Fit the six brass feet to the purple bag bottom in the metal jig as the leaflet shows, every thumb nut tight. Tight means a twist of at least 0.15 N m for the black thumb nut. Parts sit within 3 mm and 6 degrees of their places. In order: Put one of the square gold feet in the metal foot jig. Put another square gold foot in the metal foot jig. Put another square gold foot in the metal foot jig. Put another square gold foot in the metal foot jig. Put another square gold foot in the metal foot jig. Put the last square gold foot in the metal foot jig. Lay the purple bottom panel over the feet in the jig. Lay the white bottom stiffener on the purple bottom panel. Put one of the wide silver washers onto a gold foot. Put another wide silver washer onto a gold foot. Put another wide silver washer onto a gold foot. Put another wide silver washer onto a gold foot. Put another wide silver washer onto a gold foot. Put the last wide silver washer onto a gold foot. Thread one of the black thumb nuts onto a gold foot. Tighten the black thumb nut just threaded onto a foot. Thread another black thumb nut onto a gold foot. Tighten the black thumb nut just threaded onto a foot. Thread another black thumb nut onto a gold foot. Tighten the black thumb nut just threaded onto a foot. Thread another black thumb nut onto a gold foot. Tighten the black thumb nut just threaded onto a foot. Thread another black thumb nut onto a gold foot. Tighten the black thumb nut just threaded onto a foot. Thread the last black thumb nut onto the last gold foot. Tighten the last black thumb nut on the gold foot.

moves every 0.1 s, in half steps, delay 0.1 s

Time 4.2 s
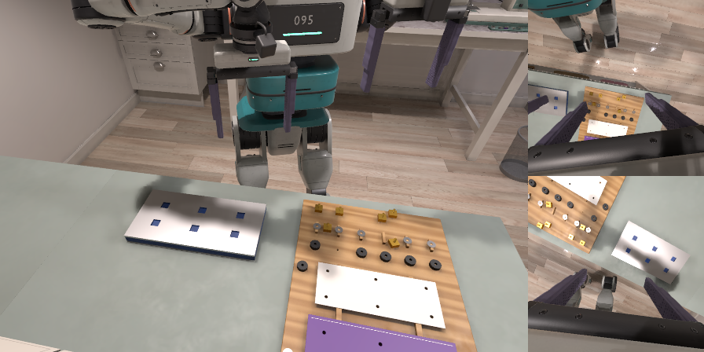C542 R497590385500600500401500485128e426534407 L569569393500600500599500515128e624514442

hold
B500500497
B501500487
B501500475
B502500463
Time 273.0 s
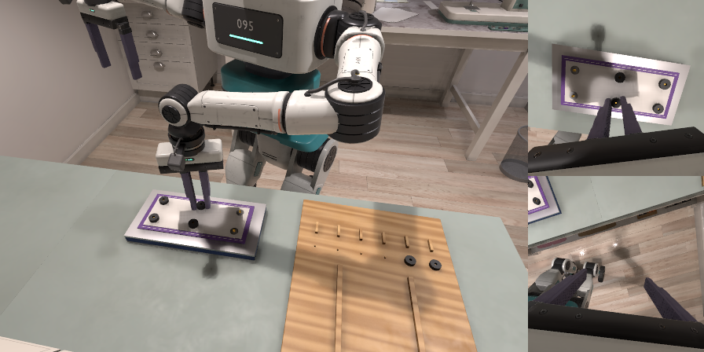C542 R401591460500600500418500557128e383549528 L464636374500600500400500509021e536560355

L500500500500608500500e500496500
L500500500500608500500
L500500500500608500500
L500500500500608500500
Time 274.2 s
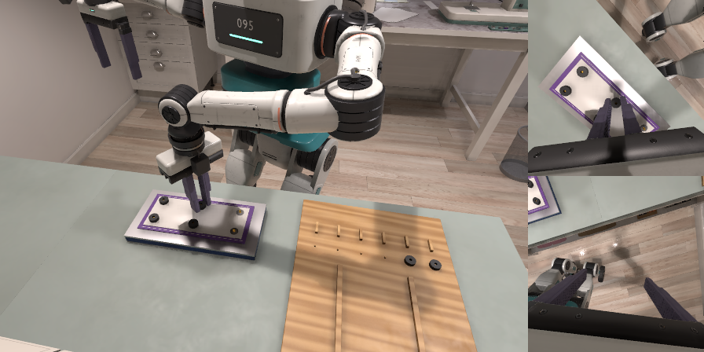C542 R401591460500600500418500557128e383549528 L464636374500600500585500552021e536559355

L500500500500610500500
L500500500500608502500
L500500500500608502500e500494498
L500500500498608500500
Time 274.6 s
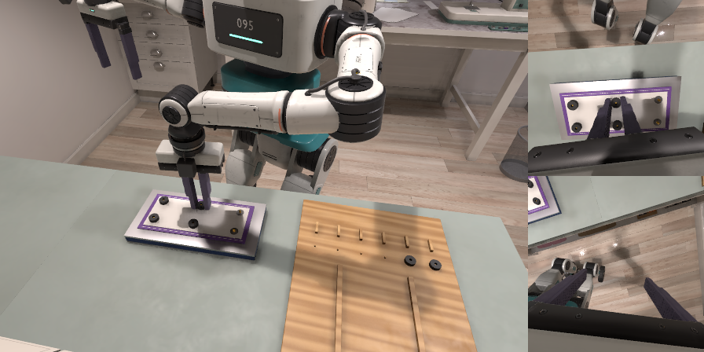C542 R401591460500600500418500557128e383549528 L464636374500600501596501471021e536559355

L500500500498608500500
L500500500500610500500
L500500500500610500500
L500500500500608500500
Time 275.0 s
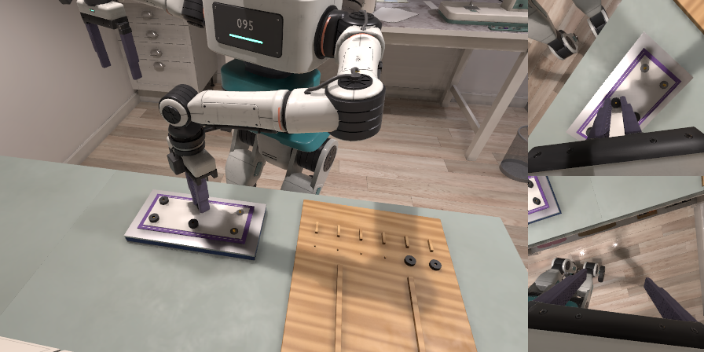C542 R401591460500600500418500557128e383549528 L464636374500600500542500409021e536559355

L500500500500600500510
L500500500500562500508
L500500500500522500500
hold
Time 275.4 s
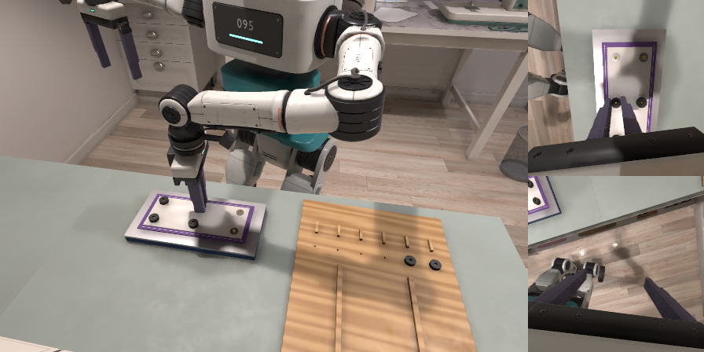C542 R401591460500600500418500557128e383549528 L464636374500600500495500400024e536559355

L500500500500492500500
L500500500500452500500e498496500
L500500500500412500500
L500500500500394500500
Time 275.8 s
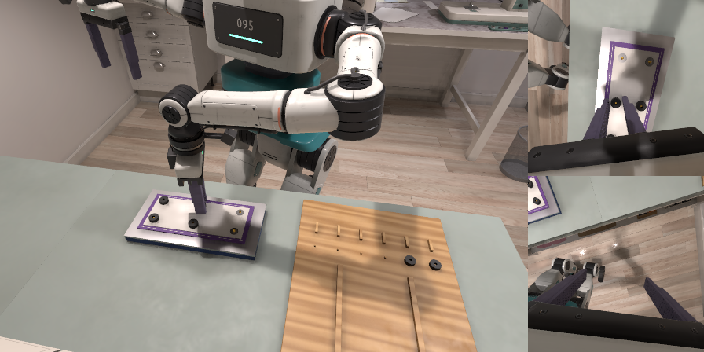C542 R401591460500600500418500557128e383549528 L464636374500600500530500405029e536559355

L500500500500392500500
L500500500500392500500
L500500500500392500500e500496498
L500500500500392500500
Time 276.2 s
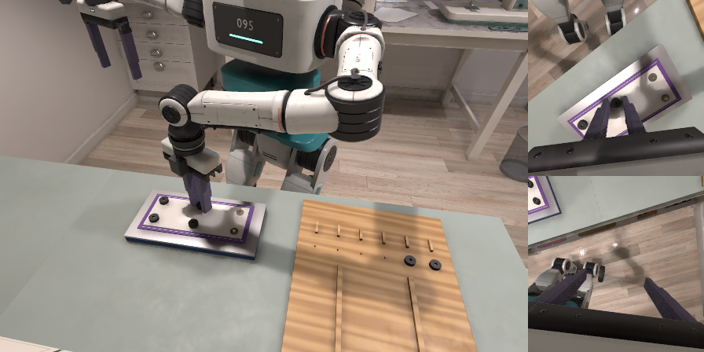C542 R401591460500600500418500557128e383549528 L464636374500600500591500458029e536559355

L500500500500392500500
L500500500500392500500
L500500500500390500500
L500500500500390500500
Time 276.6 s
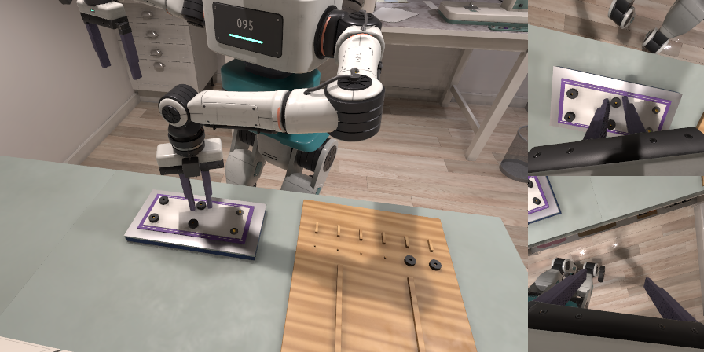C542 R401591460500600500418500557128e383549528 L464636374500600500592500539029e536559355

L500500500500392500500e500494498
L500500500500392500500
L500500500500392500500
L500500500500392500500
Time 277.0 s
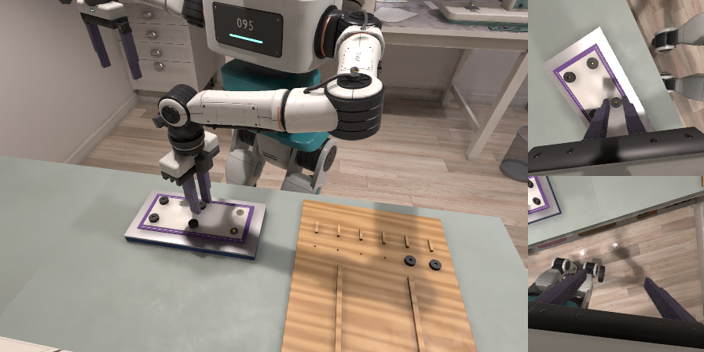C542 R401591460500600500418500557128e383549528 L464636374500600500542500591029e536559355

L500500500500392500500
L500500500500392500500
L500500500500392500500
L500500500500392500500
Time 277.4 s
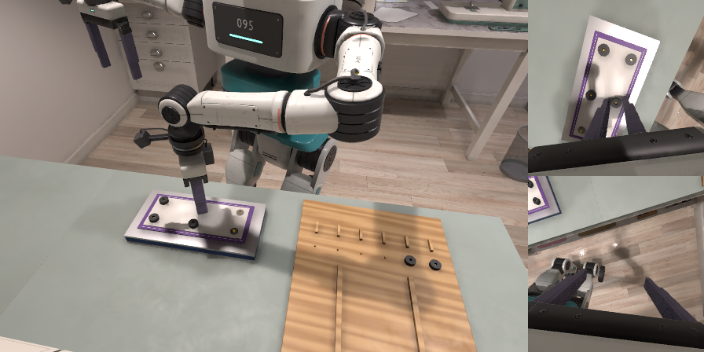C542 R401591460500600500418500557128e383549528 L464636374500600500452500588029e536560355

L500500500500392500500e498494500
L500500500498392500500
L500500500498392500500
L500500500500390500500
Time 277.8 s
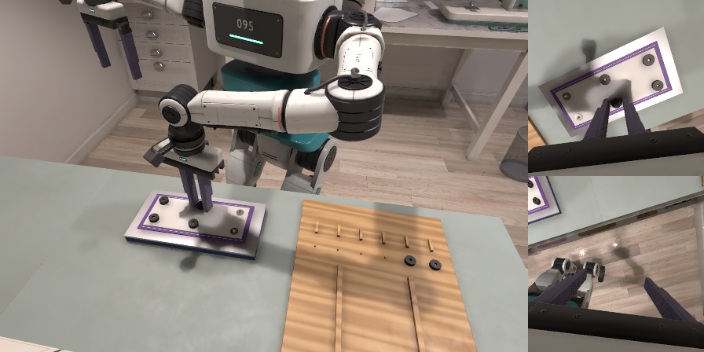C542 R401591460500600500418500557128e383549528 L464636374500600500403500523029e536559355

L500500500500390500500
L500500500500392500500
L500500500500400500471
L500500500500438500500
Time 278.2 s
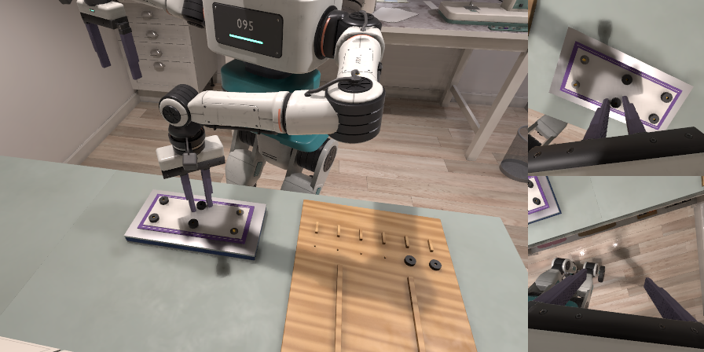C542 R401591460500600500418500557128e383549528 L464636374500600500412500453029e536560355

L500500500500478500500
hold
hold
hold
hold
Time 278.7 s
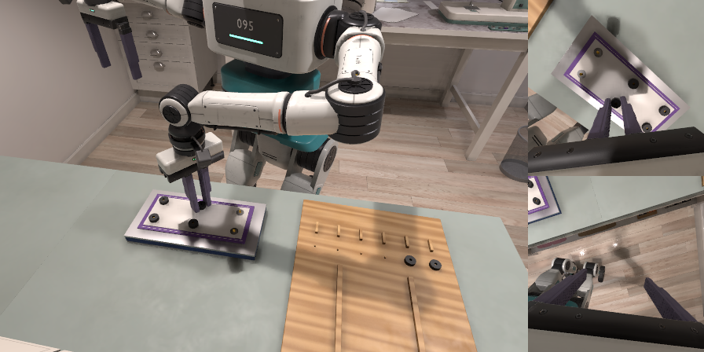C542 R401591460500600500418500557128e383549528 L464636374500600500422499437021e536560355

L500500500500548500500
L500500500500594500500
L500500500500606500500
L500500500500608500500e498490500
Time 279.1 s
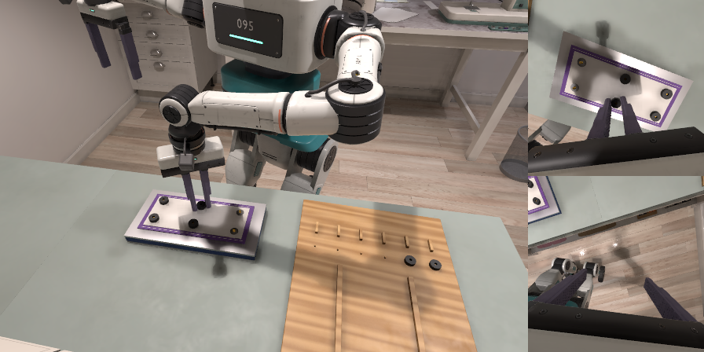C542 R401591460500600500418500557128e383549528 L464636374500600500401500488021e536560355

L500500500500608500500
L500500500500608500500
L500500500500610500500
L500500500500610500500
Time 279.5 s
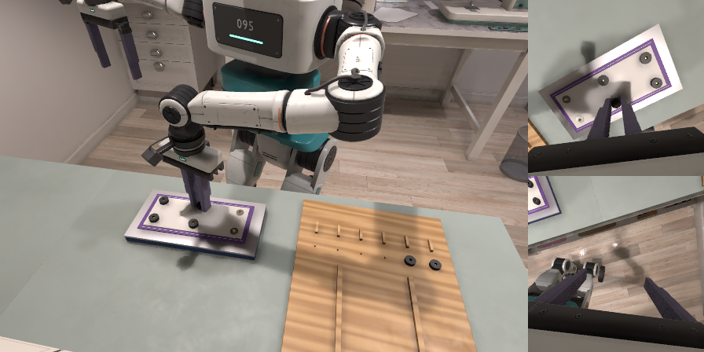C542 R401591460500600500418500557128e383549528 L464636374500600500425500566021e536559355

L500500500500608500500
L500500500500608500500
L500500500500608500500
L500500500498608500500
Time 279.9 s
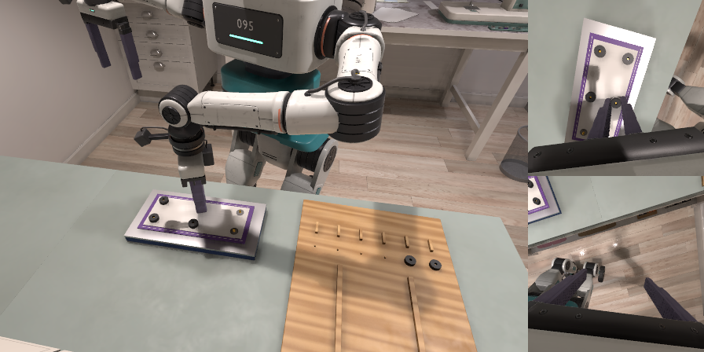C542 R401591460500600500418500557128e383549528 L464636374500600501498499600021e536560355

L500500498498610500500e500490498
L500500498500610500500
L500500498500608500500
L500500498500604502500
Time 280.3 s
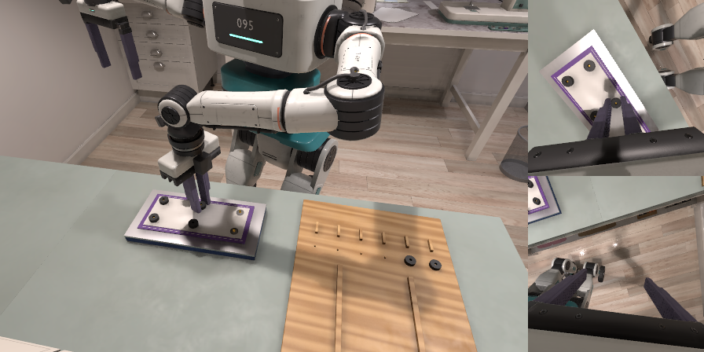C542 R401591460500600500418500557128e383549528 L464636374500600500573499568021e536559355

L500500498500588502500
L500500498498570502500
L500500498498562502500
L500500498500558500500
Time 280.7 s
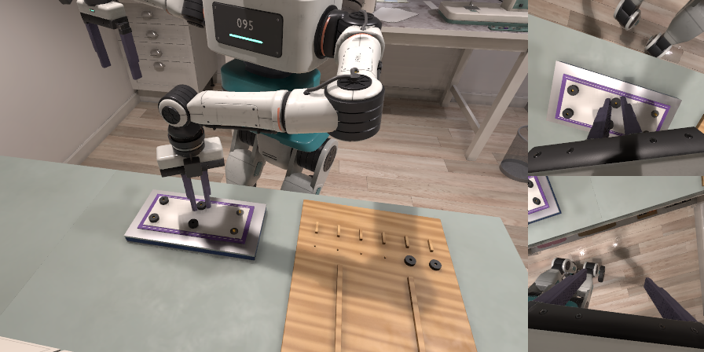C542 R401591460500600500418500557128e383549528 L464636374500600500599500516021e536559355

L500500498500544500500
L500500498500530502500
L500500498500522500500
L500500498500520500500
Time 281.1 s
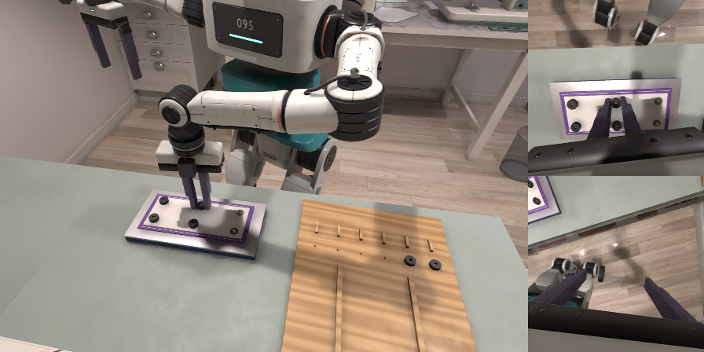C542 R401591460500600500418500557128e383549528 L464636374500600500600500492021e536559355

L500500498500520502500
L500500500500494500500
hold
hold
